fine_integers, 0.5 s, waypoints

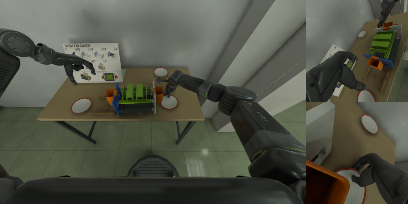R 597 -118 18, -25 1 -97, 97 -1 -25, 19, tips 15 30 124, 24 63 125, 6 64 125, -10 40 66, -22 40 59. L 481 344 292, 0 0 -100, -82 57 0, 84, tips 15 3 125, 23 -96 126, 7 -96 125, -10 -40 66, -21 -39 60. Base. Head 0 52. Camera 82 2 629, 59 0 -81, 0 -100 0
59671,-11763,1779,-20933,-20703,2615,1886,1522,2974,12437,2350,6314,12485,646,6406,12512,-979,4049,6642,-2159,3961,5947,48130,34362,29199,-14542,27833,8,8368,1476,280,12455,2329,-9560,12555,668,-9615,12511,-970,-4010,6566,-2145,-3861,5985,0,0,0,7,9060

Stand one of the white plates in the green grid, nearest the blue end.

59398,-11812,1367,-20896,-20675,2718,929,1522,3474,12437,2347,5939,12488,646,5900,12506,-980,4051,6668,-2097,3914,5924,48160,34351,29181,-14542,27835,24,8373,1482,270,12458,2325,-9579,12552,672,-9615,12514,-973,-3983,6491,-2083,-3867,5978,21,20,0,-6,9040
